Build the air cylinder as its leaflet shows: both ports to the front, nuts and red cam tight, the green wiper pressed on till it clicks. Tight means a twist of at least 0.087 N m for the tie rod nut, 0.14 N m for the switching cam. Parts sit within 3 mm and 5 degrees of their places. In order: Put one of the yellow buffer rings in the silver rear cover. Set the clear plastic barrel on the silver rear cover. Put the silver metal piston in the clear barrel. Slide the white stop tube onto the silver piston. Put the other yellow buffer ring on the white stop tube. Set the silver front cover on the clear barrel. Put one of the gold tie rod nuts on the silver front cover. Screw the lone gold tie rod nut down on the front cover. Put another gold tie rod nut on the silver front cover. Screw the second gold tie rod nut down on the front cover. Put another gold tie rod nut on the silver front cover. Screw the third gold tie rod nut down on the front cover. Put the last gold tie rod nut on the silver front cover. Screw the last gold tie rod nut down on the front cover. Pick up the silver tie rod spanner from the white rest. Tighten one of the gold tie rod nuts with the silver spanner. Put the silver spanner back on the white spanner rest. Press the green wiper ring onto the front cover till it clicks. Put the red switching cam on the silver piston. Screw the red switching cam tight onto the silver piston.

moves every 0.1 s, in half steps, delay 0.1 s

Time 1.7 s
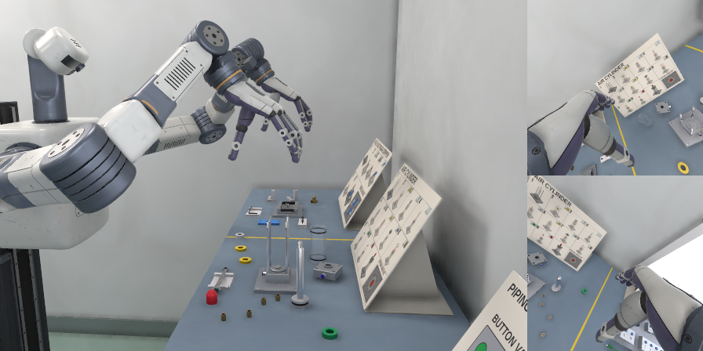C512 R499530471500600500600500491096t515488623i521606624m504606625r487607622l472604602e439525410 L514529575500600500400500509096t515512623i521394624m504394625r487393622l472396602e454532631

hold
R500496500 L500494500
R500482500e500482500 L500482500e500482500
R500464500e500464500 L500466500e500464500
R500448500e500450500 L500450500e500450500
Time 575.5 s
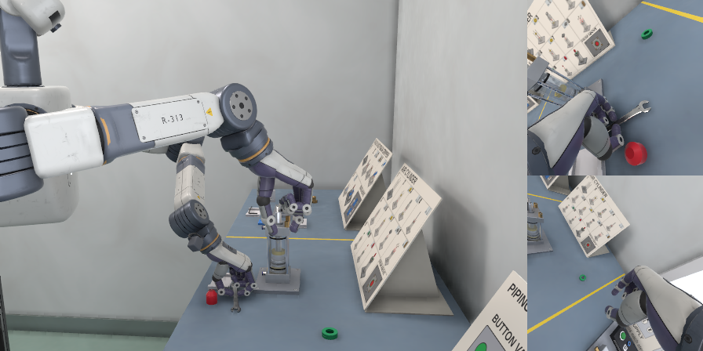C512 R507556440500600500591500542012t515528624i516566626m507544574r490540566l478539560e427514371 L481623515500600500400500492000t518465606i519443607m506457571r490460563l479461557e442540588

L500478500i500506498m500500497r500500497
L500482500t500494497i501506497m500500497r500500497l500500498
L500486500t500493497i501507497m500500497r500500497l501499498
L500492500m500500497r500499497l501499498
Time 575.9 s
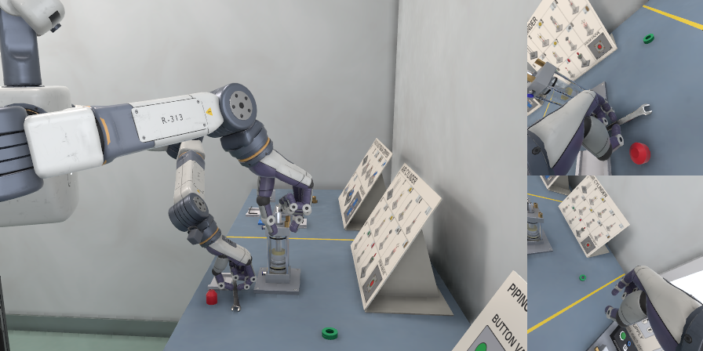C512 R507556440500600500591500542012t515528624i516566626m507544574r490540566l478539560e427514371 L481619515500600500400500492000t517465606i519444608m507456568r490460560l479460554e442538589

Lm500500497l500499498
Lt501496499i501503499m500500497r500499498l500500498
Lt500499502i500500502m500500509r500501508l500502507
Lt500498502
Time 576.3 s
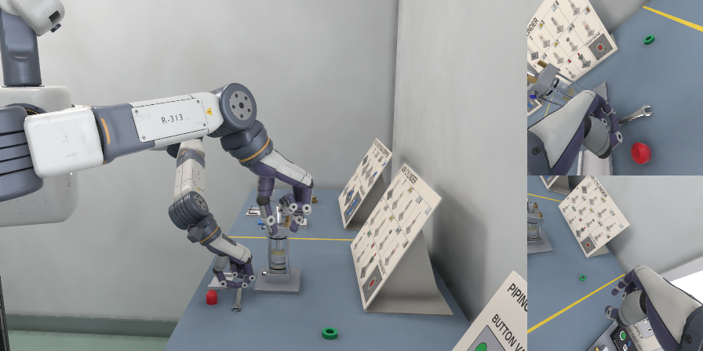C512 R507556440500600500591500542012t515528624i516566626m507544574r490540566l478539560e427514371 L481619515500600500400500492000t518460605i520449607m507457567r490460560l479461554e442538589

Lt500497501
Lt500499499i500502499m500499501r500499501l500499501
Lt501496497i501505497m500500498r500499498l500499498
Lt501494496i501508496m500500497r500500497l501500497
Li501507496m500500497r500500497l501500497
Lm500500497r500500497l501500497
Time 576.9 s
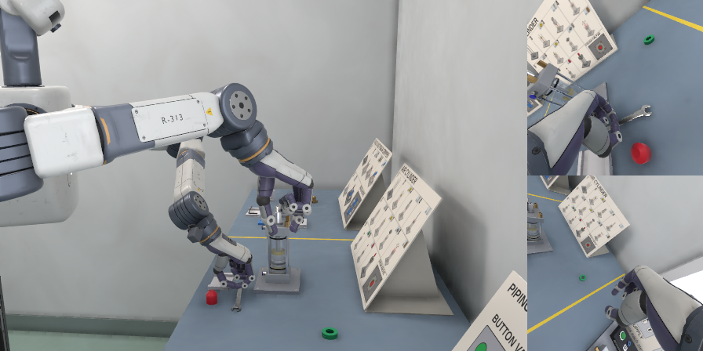C512 R507556440500600500591500542012t515528624i516566626m507544574r490540566l478539560e427514371 L481619515500600500400500492000t517460606i519449607m507456572r491459564l479461558e442538589

L500504500m500500497r500500497
L500508500m500500497r499500497l500500498
L500516500m500500497r499500497l500500498
L500522500m500500497l500500498
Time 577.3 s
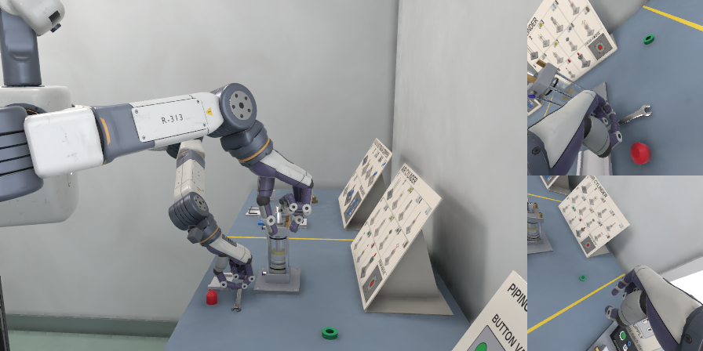C512 R507556440500600500591500542012t515528624i516566626m507544574r490540566l478539560e427514371 L481620515500600500400500492000t517460606i519450607m507456568r490460560l479461555e442539589

L500524500m500500497r500499497l500499498
L500520500m500500497r500499498e499510496
L500514500m500499498l500499499e501504494
Lm500499498r500499499l500499499e501502497
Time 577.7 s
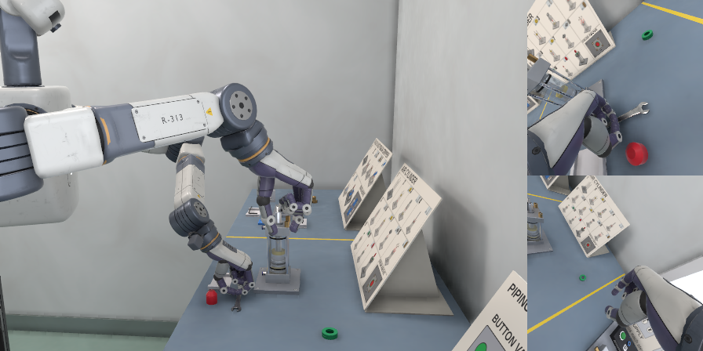C512 R507556440500600500591500542012t515528624i516566626m507544574r490540566l478539560e427514371 L481624515500600500400500492000t517460606i519450607m507456564r490459557l479460552e442541588

Ll500499499
Lr500499499l500499499
Lr500498499
Li501505497r500499500
Lt500497498i500501498m500500502r500500502l500501501
Lt500504500i499493500m499501507r500502506l501501503
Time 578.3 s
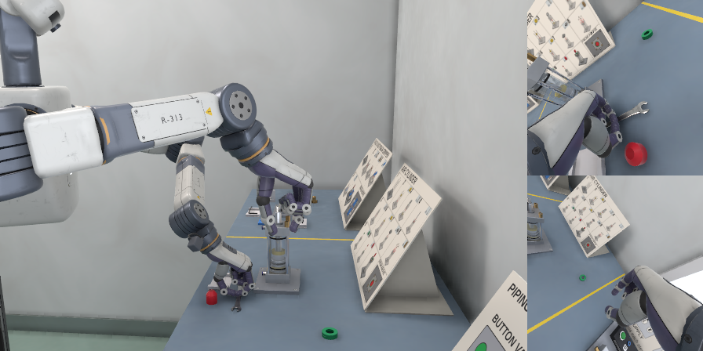C512 R506556440500600500591500542012t515528624i516566626m507544574r490540566l478539560e427514371 L481624515501600500400501492000t517460606i519450607m507455563r490457556l478458551e442541588

Lt500509501i498488501m499500507l501502507
Lt500509501i498488501m500501508r500501507l500501504
Li498490502r500501505
Lm500501503r500501503l500500502
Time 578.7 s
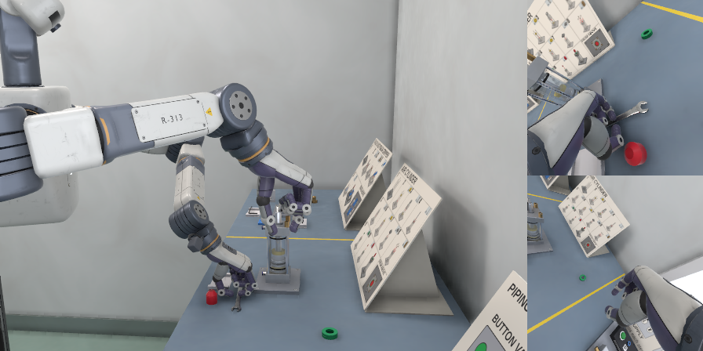C512 R506556440500600500591500542012t515528624i516566626m507544574r490540566l478539560e427514371 L481624515500600500400500492005t517468606i518439606m506456572r490459564l478460556e442541588

Li499496502m500500502r500500501
Li500499501
L500496500i500502500l500500501
L500492500
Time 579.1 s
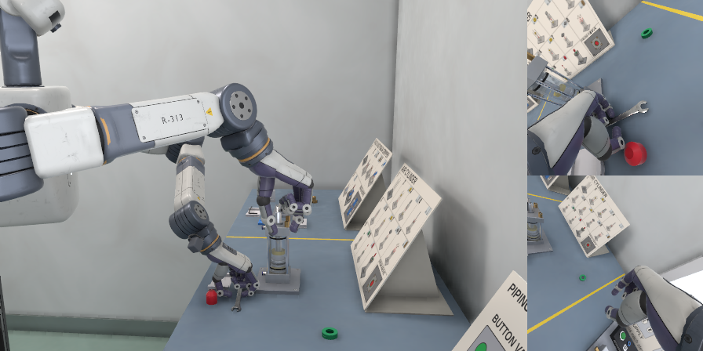C512 R507556440500600500591500542012t515528624i516566626m507544574r490540566l478539560e427514371 L481624515500600500400500492009t517469606i517434608m507457574r490460566l478460558e442541588

L500482500i500502499
L500474500
L500470500i500501500l501501501
L501474502i500501500e504478502
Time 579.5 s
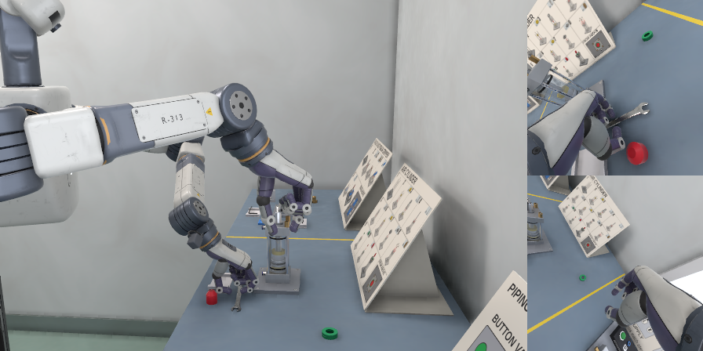C512 R507556440500600500591500542012t515528624i516566626m507544574r490540566l478539560e427514371 L481621515500600500400500492008t517469607i518436608m507457574r490460566l478460559e442539589

L500484500
hold
hold
hold
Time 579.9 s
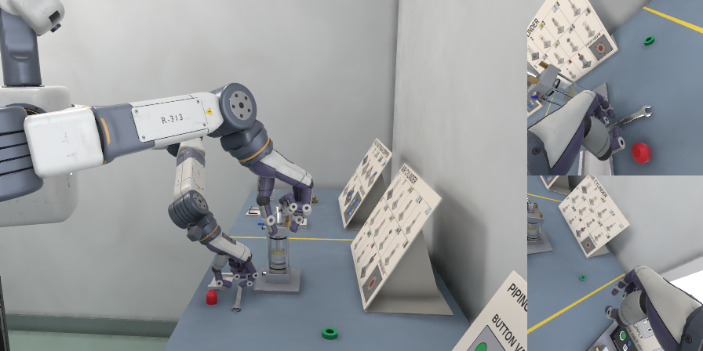C512 R507556440500600500591500542012t515528624i516566626m507544574r490540566l478539560e427514371 L481618515500600500400500492007t517469606i518437608m507457574r490460566l479461560e443537589

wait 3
L503504501500504500500t500501500i500499500
L504508499498508501500
L507514500498514501500
L508518497500518500500
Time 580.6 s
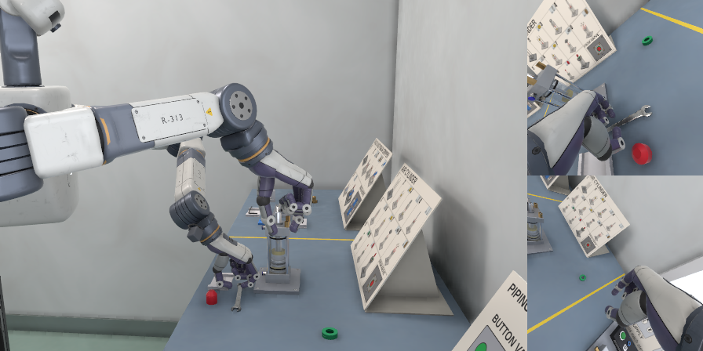C512 R507556440500600500591500542012t515528624i516566626m507544574r490540566l478539560e427514371 L482619515500600500400500496009t517470606i518436608m507457575r490460566l479461560e442537590

L508522497500518500500
L506522498499514498500
L503520501
L500516500
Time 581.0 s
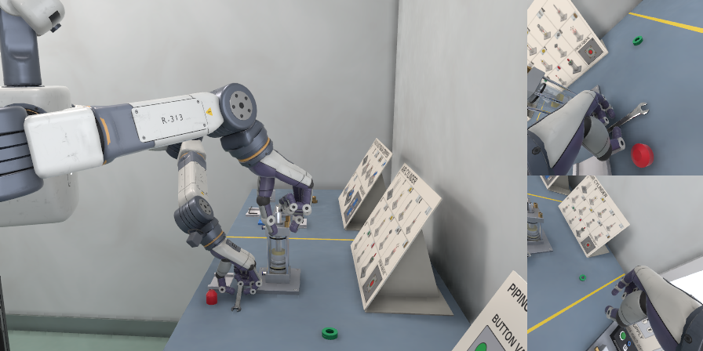C512 R507556440500600500591500542012t515528624i516566626m507544574r490540566l478539560e427514371 L483623514500600499400500506009t517470606i518436608m507457575r490460566l479461560e442539590

L500514500
L500510500e497514499
Le497510502
hold
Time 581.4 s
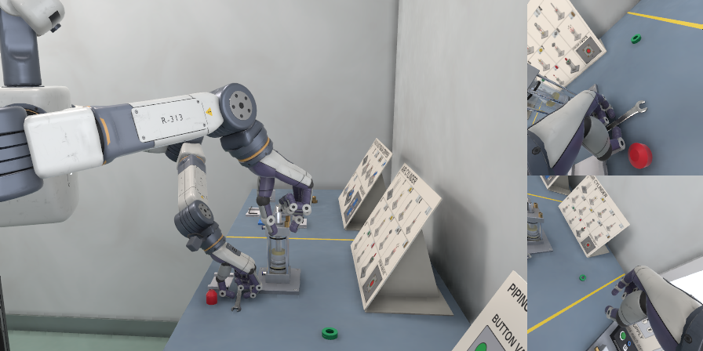C512 R506556440500600500591500542012t515528624i516566626m507544574r490540566l478539560e427514371 L483625514501600499400501506009t517470606i518436607m507457575r490460566l479461560e441541590

hold
hold
Lt500495500i500504501
hold
Li500505500
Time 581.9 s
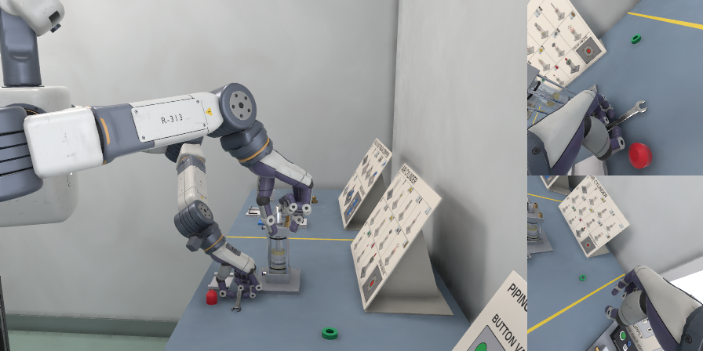C512 R506556440500600500591500542012t515528624i516566626m507544574r490540566l478539560e427514371 L483625514501600499400501506004t517467606i518439608m507457575r490460566l479461560e441541590

Li500505500
Lt500499500
Lt500498500i500504500
Lt500502500i500501500
Lt501499499i501502499m500500498r500500498l500499498
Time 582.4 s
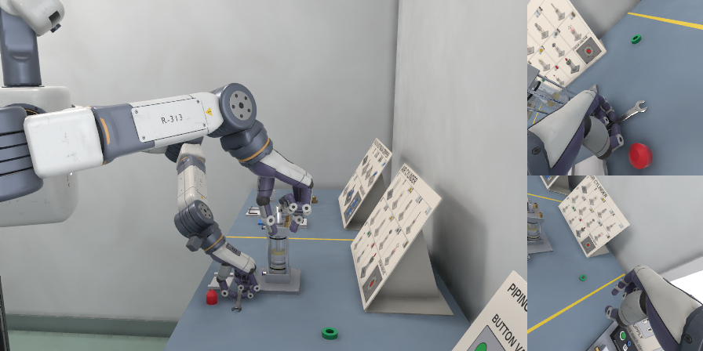C512 R506556440500600500591500542012t515528624i516566626m507544574r490540566l478539560e427514371 L483625514501600499400501506000t517465606i518443608m507457575r490460566l479461560e441541590

Lt501498498i501503498m500500497r500500497l501500497
L500500500t500497498m500500497l501500497
L499498498t500497499i500503499m500500497r500500497l500500497
L499494498m500500497r500500497
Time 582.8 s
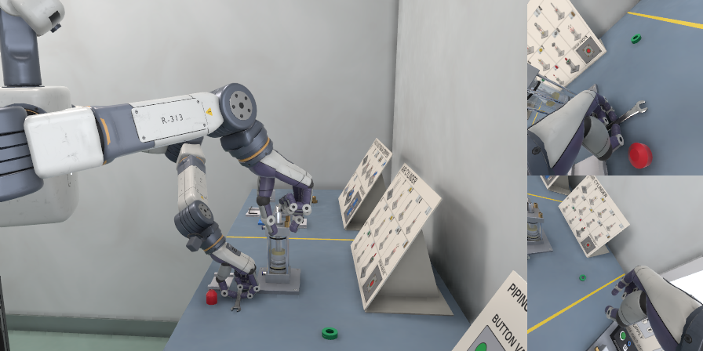C512 R507556440500600500591500542012t515528624i516566626m507544574r490540566l478539560e427514371 L483625514500600499400500506000t518465605i519443607m507457571r490460562l479461556e441541590

L500492500m500500497r500500497l500500498
L501488502i500504499m500500497r500500497l500499498
L501486502m500500497r499499498
L500482500
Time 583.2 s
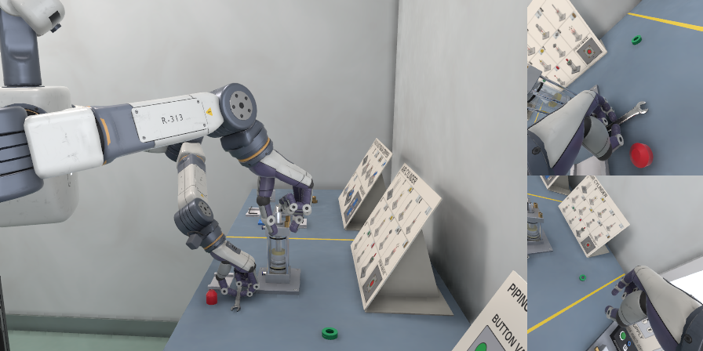C512 R507556440500600500591500542012t515528624i516566626m507544574r490540566l478539560e427514371 L483624514500600499400500506000t517465606i519444608m507457567r491460559l479460554e441540591

L500482500t501496498i501504498m500499498r500499499l500499499
L500484500
L500488500
Lt500496498m500500499r500499499
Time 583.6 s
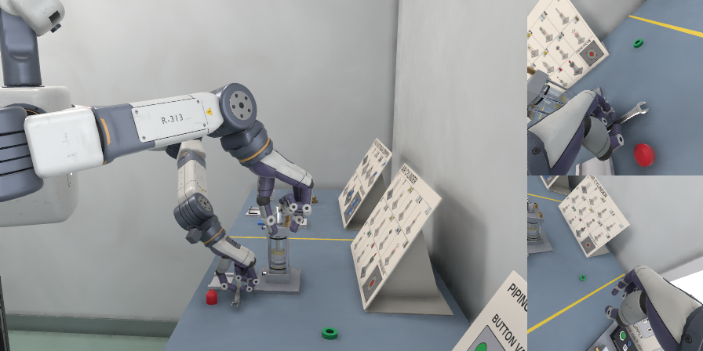C512 R507556440500600500591500542012t515528624i516566626m507544574r490540566l478539560e427514371 L483620514500600499400500506000t518465606i519444608m507456565r490459558l478459553e441539591

hold
hold
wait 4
L499500506
L498498511
